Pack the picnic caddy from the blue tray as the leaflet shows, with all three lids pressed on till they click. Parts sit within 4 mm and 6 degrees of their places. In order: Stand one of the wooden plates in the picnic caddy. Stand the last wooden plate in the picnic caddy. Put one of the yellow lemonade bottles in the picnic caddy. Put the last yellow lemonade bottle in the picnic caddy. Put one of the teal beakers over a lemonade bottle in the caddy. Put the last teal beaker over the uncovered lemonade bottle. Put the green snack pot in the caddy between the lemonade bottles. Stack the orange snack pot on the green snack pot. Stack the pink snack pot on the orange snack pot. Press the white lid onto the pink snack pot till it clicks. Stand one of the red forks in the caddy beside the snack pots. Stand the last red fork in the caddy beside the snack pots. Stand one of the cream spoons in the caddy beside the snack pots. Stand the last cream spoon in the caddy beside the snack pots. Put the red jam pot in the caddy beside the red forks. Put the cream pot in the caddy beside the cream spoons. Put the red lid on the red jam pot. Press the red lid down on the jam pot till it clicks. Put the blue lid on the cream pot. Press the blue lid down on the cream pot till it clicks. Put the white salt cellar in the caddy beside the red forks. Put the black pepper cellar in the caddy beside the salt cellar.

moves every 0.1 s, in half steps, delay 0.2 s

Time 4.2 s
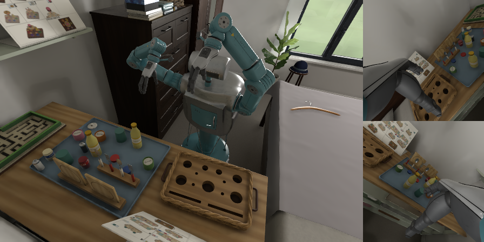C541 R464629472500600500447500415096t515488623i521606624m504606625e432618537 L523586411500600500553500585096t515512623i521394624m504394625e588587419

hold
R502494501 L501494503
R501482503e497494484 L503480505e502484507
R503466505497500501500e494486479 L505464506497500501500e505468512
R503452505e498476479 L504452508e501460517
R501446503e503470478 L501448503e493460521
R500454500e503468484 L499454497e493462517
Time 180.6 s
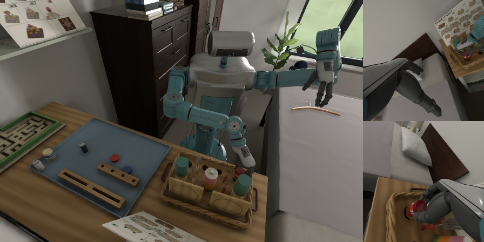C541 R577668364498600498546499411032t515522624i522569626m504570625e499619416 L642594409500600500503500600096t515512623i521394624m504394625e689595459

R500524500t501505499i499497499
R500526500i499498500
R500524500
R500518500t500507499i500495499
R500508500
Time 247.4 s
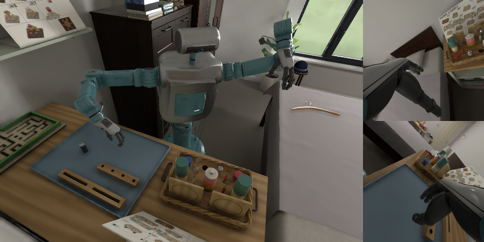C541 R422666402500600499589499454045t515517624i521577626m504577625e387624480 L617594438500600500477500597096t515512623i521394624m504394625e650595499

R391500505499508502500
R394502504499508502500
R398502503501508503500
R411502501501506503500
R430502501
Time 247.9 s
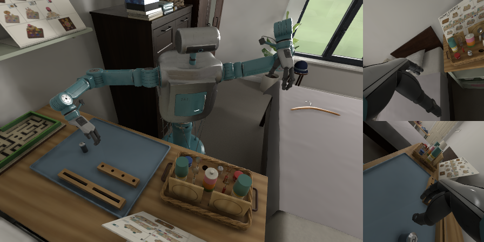C541 R394666403501600500585499447045t515517624i521577626m504577625e387623481 L618594438500600500476500597096t515512623i521394624m504394625e650595499

R456500501499502502500
R479500500
hold
hold
hold
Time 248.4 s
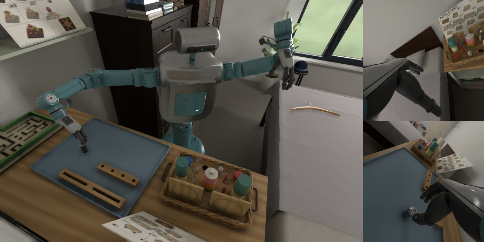C541 R383666404500600500584500446045t515517624i521577626m504577625e387623479 L618594438500600500476500597096t515512623i521394624m504394625e650595499

R499514502e499508497
R497530503t500503500i500496500m500497500
R497538501t500509500i500491500m500492500
R499540502t500512500i500487500m500488500
R499536502t500502500i500498499m500498500
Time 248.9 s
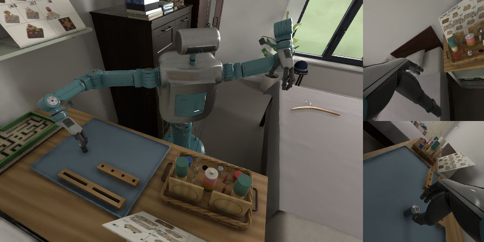C541 R383672404500600500584500446038t515520624i521573626m504573625e387624479 L618594438500600500476500597096t515512623i521394624m504394625e650595498

R499526502t501510498i500493498m500497499
R500514500t502524493i499484495m501492497
Rt504536485i499475491m501486495
Rt504532486m501489496
Rt504533485i499477491
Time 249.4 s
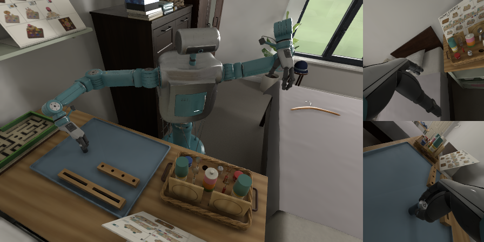C541 R383677404500600499584500446020t515530623i521564625m504565624e387624479 L618594438500600500476500597096t515512623i521394624m504394625e650595499

Rt503528488i499479492m500491497
Rt503530487
R500500500t503527489i498480493m500491497
R500484500t503524490i497482493m500492497
R500464500t503520493i497485495m500493498
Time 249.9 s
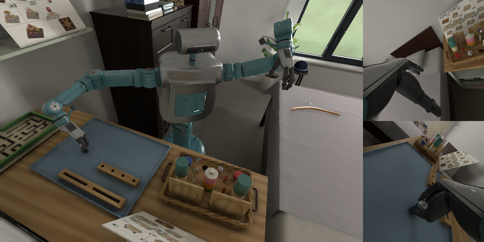C541 R383677404500600499584500446019t515531623i523564625m504566625e387624479 L618594438500600500476500597096t515512623i521394624m504394625e650595499

R506440500t503513496i498489497m500496499
R517422499t502512496i499490497m501497499
R538416499500502500500t502514496i500488497
R558420502501504498500t502516495i500487496m501496498
R581434503501504498500t502521493i499484495m500494498e500502515
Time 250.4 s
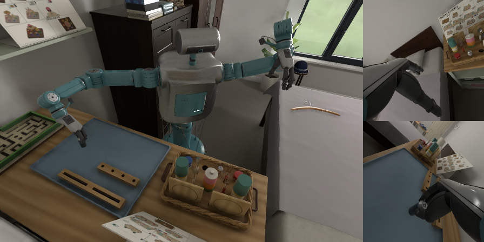C541 R387661404500600499584500445021t516530623i521565625m504566625e387623480 L617594438500600500476500597096t515512623i521394624m504394625e650595499

R594452500500506500500t503523492i499484494e500508513
R603468499500506500500t503525491i499481493m500491497
R607482500501506498500
R609490499501506498500
R609492499501508498500t503524492i499483494m501493498
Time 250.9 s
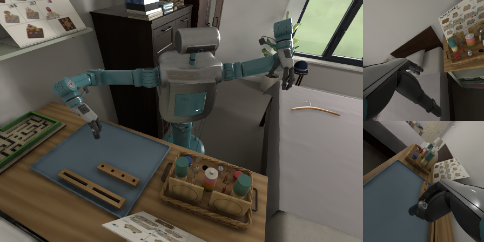C541 R412649405499600500581501441020t516530624i522564625m504565625e387623483 L618594438500600501476499597096t515512623i521394624m504394625e650595499

R608494496501508498500t503522493i499484495m501494498
R609496495501508498500t502520493i499485495e500496466
R609494493499508497500t502519494i498486496m500494498e502496453
R609494488499510497500t502517495i498487496m500495498
R607492488501510498500t502516495i498488496
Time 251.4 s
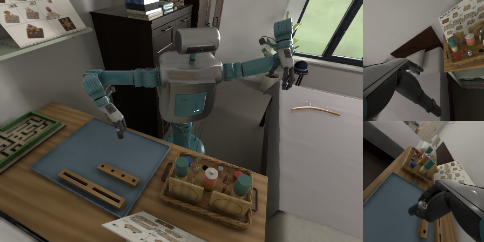C541 R441647404499600500576501435020t516530624i522564625m504565625e387621476 L618594438500600500476500597096t515512623i521394624m504394625e650595499

R607494486501508498500t502515496m500496499
R607494481501508498500t502514496i499489497
R607494481498510499500
R605494479498510499500i500490497
R607494475501510498500
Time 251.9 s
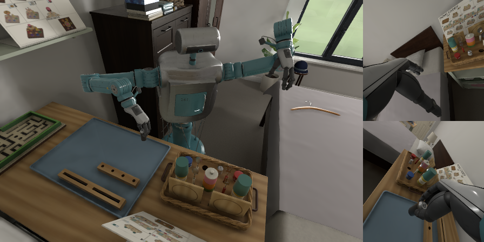C541 R470646400499600500570500429021t516529624i521564626m504565625e393617452 L617594438500600500476500597096t515512623i521394624m504394625e650595499

R605494472501510498500e567478400
R603494472500508500500t501513497m501497499e575472408
R604492470498508499500
R603492467498508499500
R603496466499508497500i499491497
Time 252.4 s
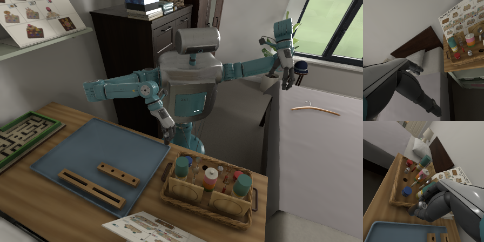C541 R499644393499600500564501423021t516529624i521564625m504565625e413610426 L618594438500600500476500597096t515512623i521394624m504394625e650595499

R602498463501508498500
R600504462500506500500
R600516462498506499500e596494461
R593536464498506499500e589506470
R581554469498504499500e579518477
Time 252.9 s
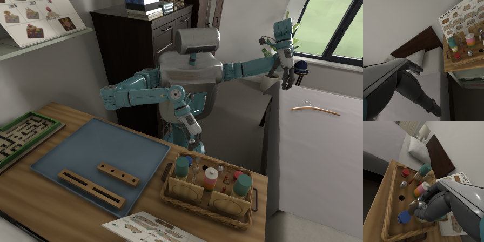C541 R526645383499600501559501419021t516529624i521564625m504565625e440608411 L618594438500600500476500597096t515512623i521394624m504394625e650595499

R558574476
R536582484499502497500
R517572493
R505554497
R500530500t501511497i500492498m500498499
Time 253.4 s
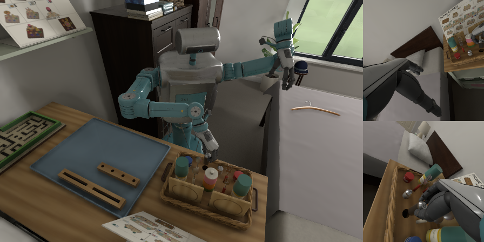C541 R540663378500600500557500418021t516529624i521564625m504565625e453616407 L618594438500600500476500597096t515512623i521394624m504394625e650595499

Rt501508498i500494498
hold
Rt501509498i499493498
R500502500t501511497i499492498
R499508497
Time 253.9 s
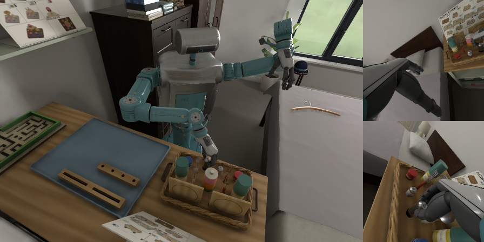C541 R541667378500600500557500418021t516529624i522564625m504565625e453618407 L618594438500600500476500597096t515512623i521394624m504394625e650595499

R499516497
R498520499m500497499
R500520500i499491497
R500522500
R500524500
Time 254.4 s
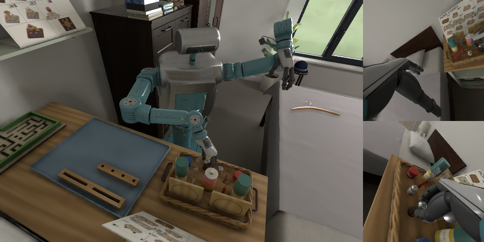C541 R540671378500600500557500418021t516529624i521564625m504565625e453621407 L618594438500600500476500597096t515512623i521394624m504394625e650595499

R500526500t502512497e502506501
R500522500
R500512500t502513496
hold
Rt501514496i500490497m500497499
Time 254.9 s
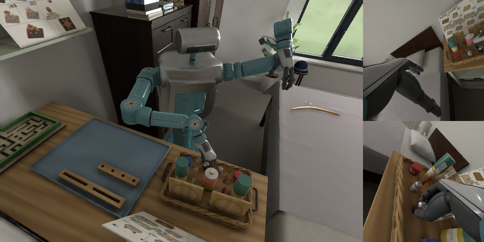C541 R540676378500600500557500418021t516529624i521564625m504565625e453623407 L617594438500600500476500597096t515512623i521394624m504394625e650595499

Rt502517495i499488497m500496499
Rt501514496i499490497
Rt500505499i500497499m500499500
R500500500t500499500i500501500m500501500
Rt500499500i500502500m500502500
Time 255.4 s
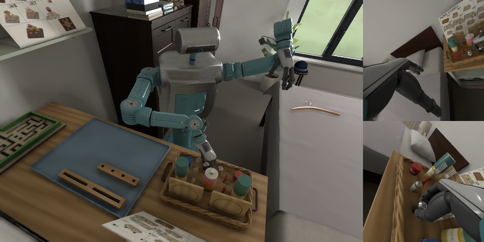C541 R540676378500600500557500418021t516529624i521564625m504565625e453623407 L618594438500600500476500597096t515512623i521394624m504394625e650595499

Rt500498500i500502500m500502500
Rt500498500i500502500m500503500
Rt500494500i500506500m500506500
Rt500494500i500507500m500506500
hold
hold
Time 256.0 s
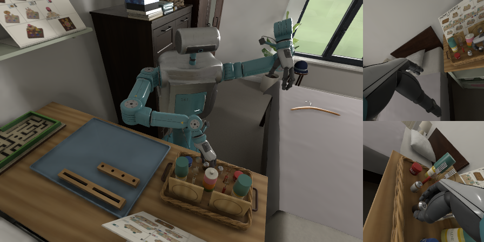C541 R540676378500600500557500418034t516522624i521571625m504571625e453623407 L618594438500600500476500597096t515512623i521394624m504394625e650595499

R500472500
R500440500m501501500
R500412500
R500400500
R500390500e505440504
